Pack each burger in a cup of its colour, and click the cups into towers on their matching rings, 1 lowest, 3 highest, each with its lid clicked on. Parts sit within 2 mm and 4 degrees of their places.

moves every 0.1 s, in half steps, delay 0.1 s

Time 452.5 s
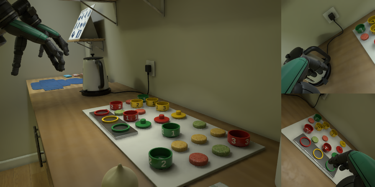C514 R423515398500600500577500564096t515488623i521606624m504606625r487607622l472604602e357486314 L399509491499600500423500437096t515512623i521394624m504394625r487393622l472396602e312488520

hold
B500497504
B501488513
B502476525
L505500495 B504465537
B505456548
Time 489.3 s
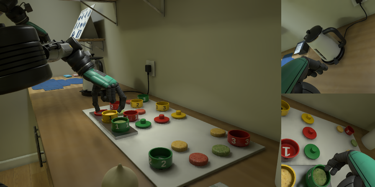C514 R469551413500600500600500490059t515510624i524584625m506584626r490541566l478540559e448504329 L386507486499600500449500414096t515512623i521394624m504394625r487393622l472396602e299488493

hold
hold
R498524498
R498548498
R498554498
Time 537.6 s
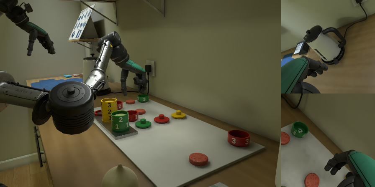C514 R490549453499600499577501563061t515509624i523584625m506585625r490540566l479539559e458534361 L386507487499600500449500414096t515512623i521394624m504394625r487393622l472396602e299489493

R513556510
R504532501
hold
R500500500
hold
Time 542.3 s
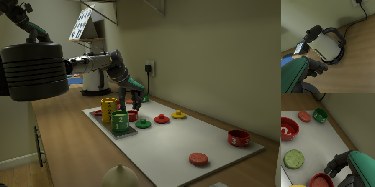C514 R485561439500600500558500581054t513509624i522579626m505578626r490542559l478540554e453509336 L386507486499600500449500414096t515512623i521394624m504394625r487393622l472396602e299488493

Ri499503500m500502500
Rt500498500i500503500m500502500
Rt502500500i503503499m502505499r500497505l501498504
R500502498i503503499m502505499
R499506496i502502500l501498503
R499516496t501500500r500500502l500500502
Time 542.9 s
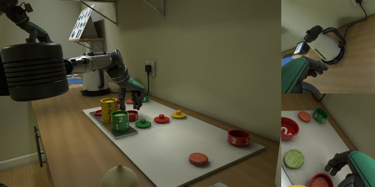C514 R485561439500600500558500581062t514508624i523585625m506584625r490539563l479539557e453509336 L387507486499600500449500414096t515512623i521394624m504394625r487393622l472396602e299488493

R500522498
R500518500r500501501
Rr500501501l500501501
Rr500501501
hold
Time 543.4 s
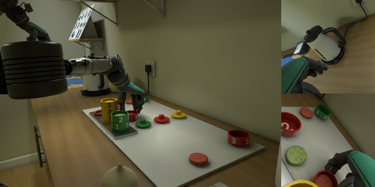C514 R485565439500600500558500581063t515508624i524586625m506586625r490540565l479539559e453509336 L387507486499600500449500414096t515512623i521394624m504394625r487393622l472396602e299488493

Rt500504500i500497500m500497500r500500501
Rt500506500i500495500m500495500
Rt500506500i500495500
Rt500505500i500495500m500495500
Rt500499500i500499500m500495500
Rt501516498i499493499m500493499r500500499l500500499
Rt503534493i499485498m500487497r500500497l500500497
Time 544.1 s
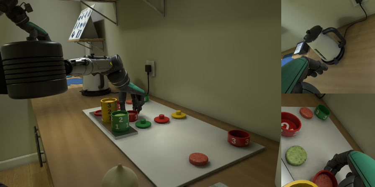C514 R485565439500600500558500581054t515511624i524581626m506580625r490540566l479539559e453509336 L386507486499600500449500414096t515512623i521394624m504394625r487393622l472396602e299488493

Rt504546485i498478496m499481494l501500497
R500496500t504544486m499480494r500500497
R500478500t504545485i498475495m500477493r500500497l501501498
R500456500i498474494r500500497l500500498
R500432500t504545484r500500497l500500498
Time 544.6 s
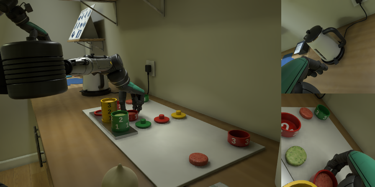C514 R485563439500600500558500581050t515515624i523580625m506579625r490540562l479540556e453509336 L387507486499600500449500414096t515512623i521394624m504394625r487393622l472396602e299488493

R498416500r500500497l500500498
R494404503
R485404506r500501498l500501498e518578532
R458426518e524600557
R430452533 Le498496498
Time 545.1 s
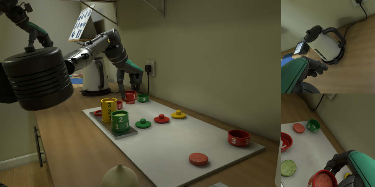C514 R484543439500600500558500581050t515515624i524579625m507579625r491540558l479540553e454515338 L386507486499600500449500414096t515512623i521394624m504394625r487393622l472396602e299488493

R409476542500500500500r499501499l500501499
R403492543
R406520538
R418540537r500501499
R441560526
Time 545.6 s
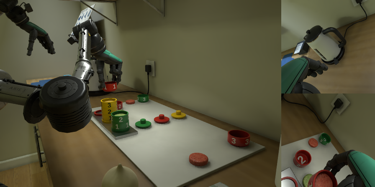C514 R464538449500600500558500581050t515515624i524579625m507579625r490541557l478542551e458531355 L386507486499600500449500414096t515512623i521394624m504394625r487393622l472396602e299488493

R464572517
R483566506
R492550501
R498526500
hold
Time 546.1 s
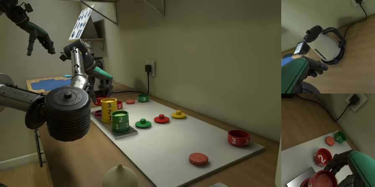C514 R455553453500600500558500581050t515515624i524579625m507579625r490542556l478542551e457536355 L387507486499600500449500414096t515512623i521394624m504394625r487393622l472396602e299488493

R500500500
hold
R500500498
R502514498
R501528496
R501532496
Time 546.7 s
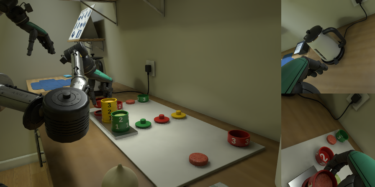C514 R455555453500600500558500581050t515515624i524579625m507579625r490542556l478542551e457536354 L386507486499600500449500414096t515512623i521394624m504394625r487393622l472396602e299488493

R500528498
R500528500
R500528500
R500528498
R500536498
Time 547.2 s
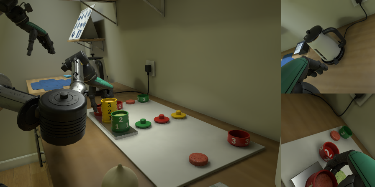C514 R455562452500600501558499581050t515515624i524579625m507579625r490542556l478542551e456536351 L386507486500600500449500414096t515512623i521394624m504394625r487393622l472396602e299488493

R500534500
hold
R500532498
R500532498i498477495r500501499
hold
hold
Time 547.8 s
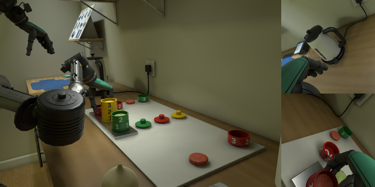C514 R455563452501600502558498581049t514514624i524579625m507579624r490543556l478542551e456536350 L386507486500600500449500414096t515512623i521394624m504394625r487393622l472396602e299488493

R500534498
hold
R500532498
R500520498
R500506498
R500498500
R500494498
R498492498
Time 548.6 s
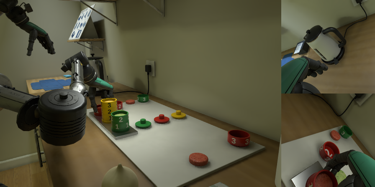C514 R455562452500600500558500581049t514514624i524579625m507578625r490543556l478542551e456536351 L387507487499600500449500414096t515512623i521394624m504394625r487393622l472396602e299488493

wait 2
R500496500t503536490i498482497m499483495
R500498500t501513499i499494500m500494499
Rt500499500i500501500m500501500
R500494500t500499500i500501500m500501500
R498482498t500499500i500502500m500502500
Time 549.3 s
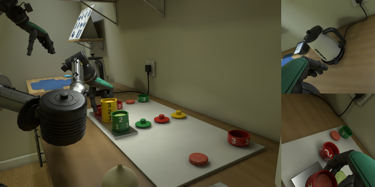C514 R455562452500600500558500581052t515513625i524580625m507580625r490543556l478542551e456536351 L386507486499600500449500414096t515512623i521394624m504394625r487393622l472396602e299488493

R495470493t500499500i500502500m500502500
R479474475t500495499i500505500m500505500r500499501l500499501
R466488458m500505500r500499502
R471512465t500498500i499502500m500502500r500499505l501498505
R488528483t501501500i499499500m500499500r500499504l501499504
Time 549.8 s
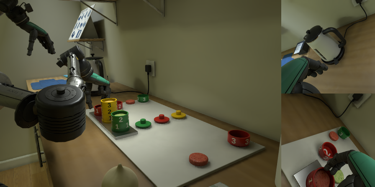C514 R451557448500600500558500581063t514508624i524585625m507585625r490542557l478541552e456531347 L387507487499600500449500414096t515512623i521394624m504394625r487393622l472396602e299488493

R499526494r500499507l501498504
R501512494t500502500i500498500l501499503
R499504494r500499504l500499502
R499496496l500500502
R500464500
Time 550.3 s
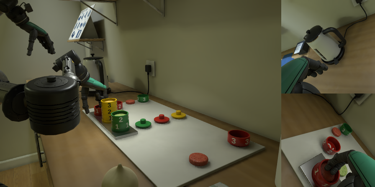C514 R450561445500600500558500581060t515509624i524585625m507584625r490540565l479538558e456526343 L386507487499600500449500414096t515512623i521394624m504394625r487393622l472396602e299488493

R500432500
R500442500l500501501
hold
R500498500
hold
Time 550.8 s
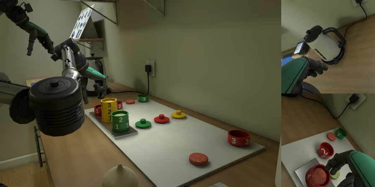C514 R450551445500600500558500581059t515510624i524584625m507584625r490540566l479539559e456528346 L386507487499600500449500414096t515512623i521394624m504394625r487393622l472396602e299488493

R502500502t500499500i500501500m500501500
R511500519500498500500
R523500537500494500500
R536500560500488500500
R546500575500484500500
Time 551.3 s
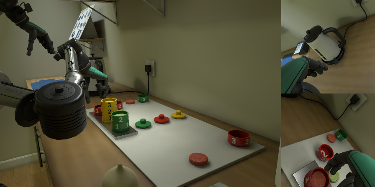C514 R452551449500600500557500582061t515509624i524584625m507585625r490540566l479539560e457532351 L386507486499600500449500414096t515512623i521394624m504394625r487393622l472396602e299488493

R552500588500482500500
R556500594500480498500
R557500595502480498500
R559500595502480498500
R558502593502480500500
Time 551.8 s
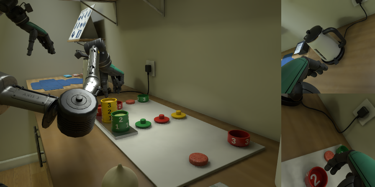C514 R466551470500600499543501590061t515509624i524584625m507585625r490540566l479539560e457541373 L387507486499600500449500414096t515512623i521394624m504394625r487393622l472396602e299488493

R558504593502480500500
R553516584502482498500
R546528573502484498500
R532538548502488498500
R519538526502490498500
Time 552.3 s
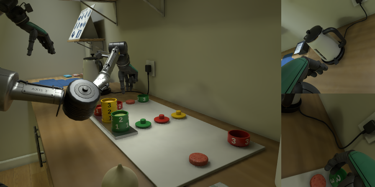C514 R480555492499600499527501596061t515509624i524584625m507585625r490540566l479539560e453538395 L387507487499600500449500414096t515512623i521394624m504394625r487393622l472396602e299488493

R509526507
hold
hold
hold
R500518500t500504500i500497500m500497500
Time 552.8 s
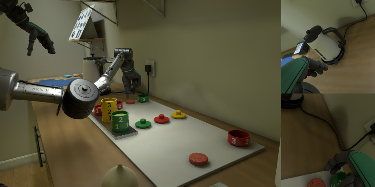C514 R482560495500600499523500597061t515509624i524584625m507585625r490540566l479539560e452539397 L387507486499600500449500414096t515512623i521394624m504394625r487393622l472396602e299488493

R502534500t500506500i500495500m500495500
R502544500i500495500
R502536500t500505500i500495500m500495500
R500522500t500504500i500495500m500495500
Rt500504500i500495500m500495500
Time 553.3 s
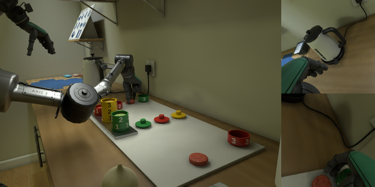C514 R483567495500600500523500597050t515515624i524579625m507580625r490540566l479539560e451542396 L387507486499600500449500414096t515512623i521394624m504394625r487393622l472396602e299488493

Rt500504500i500495500m500495500
Ri500495500m500495500
Rt500499500i500499500m499500500
Rt501504500i500499500m500499500l500500499
Rt501507499i500498499r500500497l500500497
R500496498i500497499m500497499
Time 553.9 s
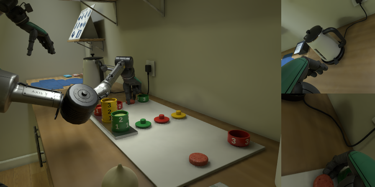C514 R483568496500600500523500597042t515517624i524574626m506574625r490540565l478539559e451542396 L387507486499600500449500414096t515512623i521394624m504394625r487393622l472396602e299488493

R500482500i499496499m500496499r500500497l501500497
R498466496r500500497l501501498e508482497
R488454483502508500500l501501498
R476454467500514500500i500497500r500501498l500501498
R463466446500520500500
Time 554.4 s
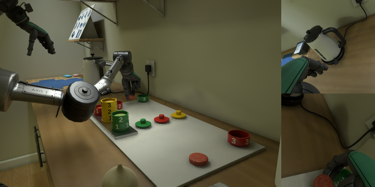C514 R481562494501600500526500597039t515519624i523573625m506573625r491540561l479540555e452540395 L387507487499600500449500414096t515512623i521394624m504394625r487393622l472396602e299488493

R455482435500522500500
R453496432500524502500t500505500r499501499
R456498439500522502500
R463500450498516502500
R475500463498512500500t500506499i500496499
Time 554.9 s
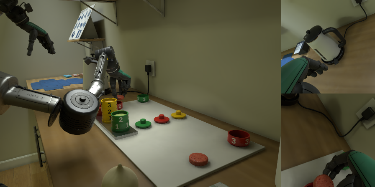C514 R470558478500600501544499590038t515519624i524572625m507572625r490541559l479541554e455543379 L387507486499600500449500414096t515512623i521394624m504394625r487393622l472396602e299488493

R485500480
R495500493
hold
hold
R500510502
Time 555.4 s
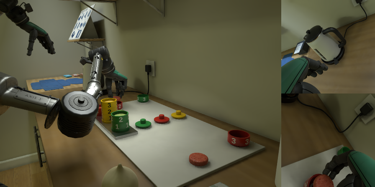C514 R467558475500600500547500588037t515520624i524572625m507572625r490541559l479541554e456543375 L387507487499600500449500414096t515512623i521394624m504394625r487393622l472396602e299488493

R500520502
R500518500
hold
R500500500
hold
Rt499494500i500502500m500502500
Ri500503501m501503501
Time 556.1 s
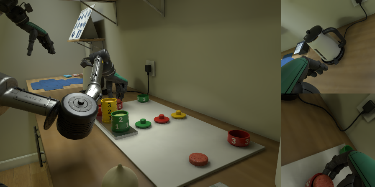C514 R468561475500600500547500588037t515520624i524571625m507572625r490541559l479541554e455544375 L386507486499600500449500414096t515512623i521394624m504394625r487393622l472396602e299488493

Rm501503501
Rt499494500i499503501m500503501
Rt499494500i499503500
Ri499503500m499502500
Rt499497500i499503500m499502500
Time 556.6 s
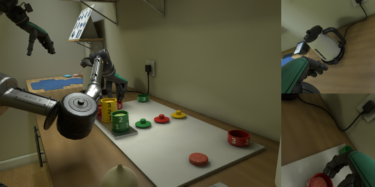C514 R468561475500600500547500588050t513511624i523576626m507576626r490541559l479541554e455544375 L386507486499600500449500414096t515512623i521394624m504394625r487393622l472396602e299488493

Rt499498500i499503500m499502500
Rt500498500i499503500m499502500
Rt500498500i499503500m499502500
Rt500498500i499503500m499502500
Ri499503500m499502500
Ri499503500m499502500
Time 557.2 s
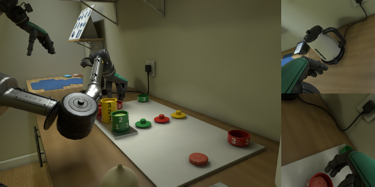C514 R468561475500600500547500588060t513507624i521582626m505580626r490541559l479541554e455544375 L386507486499600500449500414096t515512623i521394624m504394625r487393622l472396602e299488493

Rt502501500i503503499m502506499r500498504l501497504
R500502498m502505499
R500506498t502501500
R500516498r500500502
R500522498l500501501
R500518498r500501502
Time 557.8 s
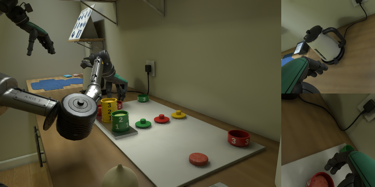C514 R467563475500600500547500588063t515507624i524585625m506586625r490539564l479538558e455544374 L386507486499600500449500414096t515512623i521394624m504394625r487393622l472396602e299488493

Rl500501501
hold
Rl500500501
Rt500504500i500496500m500497500r500500501
Rt500506500i500494500m500495500
Rm500495500
Rt500505500i500495500m500495500
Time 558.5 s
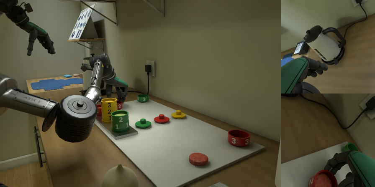C514 R467565475500600500547500588057t515511624i524582625m506583625r490540566l478539560e455545373 L386507486499600500449500414096t515512623i521394624m504394625r487393622l472396602e299488493

Rt500499500i499500500m500495500
Rt500507500i499497500m500497500
Rt502525496i499488499m500490498r500501498l501501498
Rt503542489i499480497m499483495r500500497
R500496500t504545485i498477495m499479493r500500497l501500497
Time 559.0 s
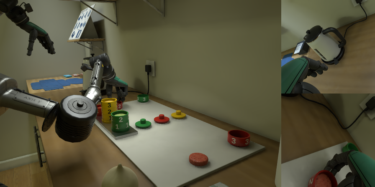C514 R467565475500600500547500588051t515514624i524580625m506579625r490540565l479539559e455545373 L386507486499600500449500414096t515512623i521394624m504394625r487393622l472396602e299488493

R500480500t504545484i497475494m499477492r500500497l500500497
R498462496500502500500i497474494m500476492r500500497
R490444485500506500500r500500497l500500498
R482436470500508500500r500500497l501501498
R471442449500510500500
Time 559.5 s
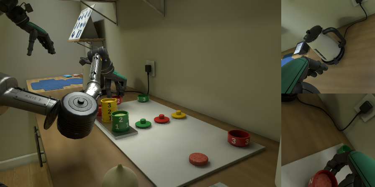C514 R466557473500600500549500587050t515515624i524580625m506579625r490540560l479540555e456543374 L387507487499600500449500414096t515512623i521394624m504394625r487393622l472396602e299488493

R463456432500510500500r500501497l500501498
R460472427500510500500
R463484430500510502500e506474437
R468494444500508502500r499501499l500501498
R478498458498506502500
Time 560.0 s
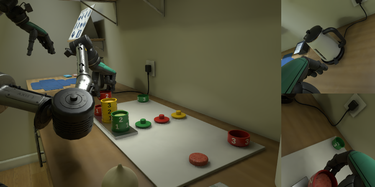C514 R457548457500600500557499582050t515515624i524579625m506579625r490541557l479541552e457538363 L387507486499600500449500414096t515512623i521394624m504394625r487393622l472396602e299488493

R487500477
Rr500502499
R498500500500500500500
R500500500
hold
R500502498
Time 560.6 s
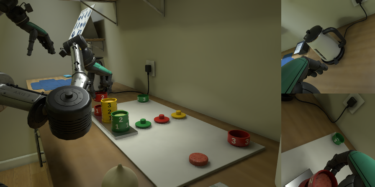C514 R455548453500600500558500581050t515515624i524579625m506579625r490543556l478542551e457535357 L387507487499600500449500414096t515512623i521394624m504394625r487393622l472396602e299488493

R502516498
R502530498500500502500
R502532498
R500528498
R500526500
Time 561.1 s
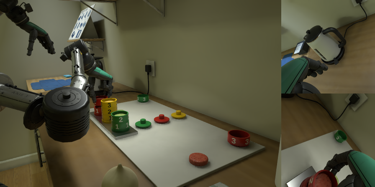C514 R455553452499600500558501581050t515515624i524579625m506579625r490543556l478542551e457536354 L387507486499600500449500414096t515512623i521394624m504394625r487393622l472396602e299488493

R500530500
R500530500
R500538498t505546484m499478493
R500536498
R500532500
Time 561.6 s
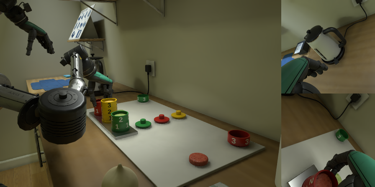C514 R455556452500600502559498581049t514514624i524579625m506579625r490543556l478542551e456535352 L386507486500600500449500414096t515512623i521394624m504394625r487393622l472396602e299488493

R500520500
R500508498
R500500498
R500494498
R500494498
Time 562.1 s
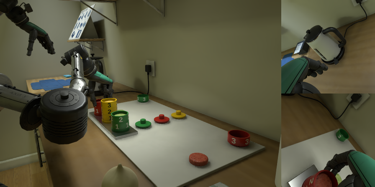C514 R455556453499600501558500581049t514514624i524579625m505578625r490543556l478542551e457536353 L386507487499600500449499414096t515512623i521394624m504394625r487393622l472396602e299488493

R500494498
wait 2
R500498498t503536491i498482497m500483496
R500498500t501513499i500494500m500494499
Rt500499500i500501500m500501500
R500494500i500501500m500501500
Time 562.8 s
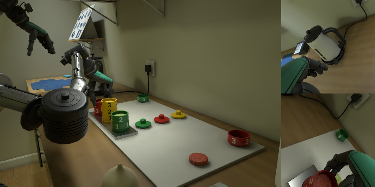C514 R455556453499600501558500581051t514513624i524579625m506579625r490543556l478542551e457536353 L386507486499600500449500414096t515512623i521394624m504394625r487393622l472396602e299488493

R500482498t500499500i500502500m500502500
R495470493t500499500i500502500m500502500
R477474475t500495500i500505500m500505500r500499501l500499501
R460488457t501495500r500500503
R469512464500500498500t501498500i500502500m500502500r500499504l500499504
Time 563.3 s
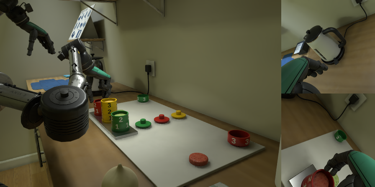C514 R452551449499600500558500581061t514509624i524584625m506584625r490543557l478541551e457534353 L387507487499600500449499414096t515512623i521394624m504394625r487393622l472396602e299488493

R488526483t501501500i500498500m501499500r500497505l501499504
R501524496t500502500i500498500r500498506l501499506
R506510497t500502500
Rr500501503l500499504
R502496498r500500502l500500502
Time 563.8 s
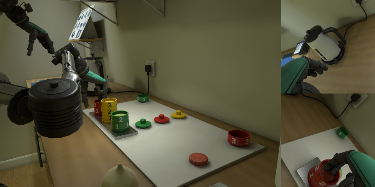C514 R450555446500600501558499581060t515509624i524584625m507584625r490541564l479539558e456529345 L386507487499600500449500414096t515512623i521394624m504394625r487393622l472396602e299488493

R502464498i499500500
R502432500
R500442500
R498476500
hold
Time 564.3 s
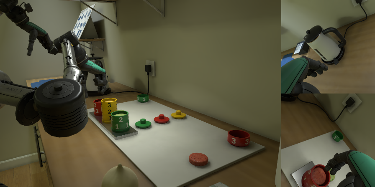C514 R450545445500600500558500581060t515509624i523584625m507584625r490540566l478539560e457530349 L386507487499600500449500414096t515512623i521394624m504394625r487393622l472396602e299488493

hold
R498526500
R494550503
R494554503
R498538500
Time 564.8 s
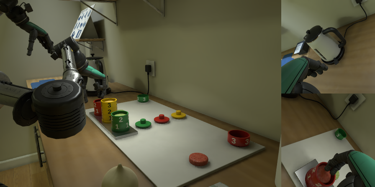C514 R449552446500600500558500581060t515509624i523584625m507584625r490540566l478539560e457530348 L386507486499600500449500414096t515512623i521394624m504394625r487393622l472396602e299488493

R502520498
R505508495
Ri501500500
R504496499
R502464500
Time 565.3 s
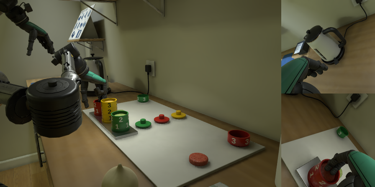C514 R450555446500600501558499581059t515509624i524584625m507584625r490540566l478539560e456528345 L386507486499600500449500414096t515512623i521394624m504394625r487393622l472396602e299488493

R500434500m499500500
R498442500
hold
hold
hold
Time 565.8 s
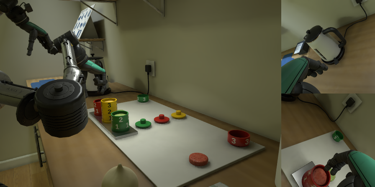C514 R450545446500600500558500581060t515509624i524584625m506584625r490540566l478539560e457530350 L386507487499600500449500414096t515512623i521394624m504394625r487393622l472396602e299488493

R517500506t500499500i500501500m500501500
R534500514
R551504524
R562510530
R569520533
